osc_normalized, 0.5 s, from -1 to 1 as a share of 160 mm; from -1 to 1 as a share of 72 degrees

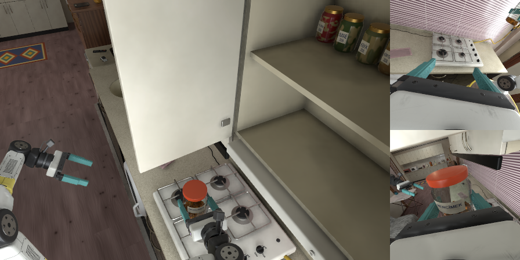R 387 -273 1429, 75 62 -23, 64 -77 0, 80. L 457 219 1318, 34 -77 -54, -88 -46 11, 110. Camera -143 -463 2219, 72 24 -65, 31 -95 -1

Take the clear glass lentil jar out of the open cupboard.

[0.214, 0.425, -0.573, 0.004, -0.002, 0.111, -0.27, 0.078, -0.640, -0.116, 0.266, 0.008, -0.092, -1.00]
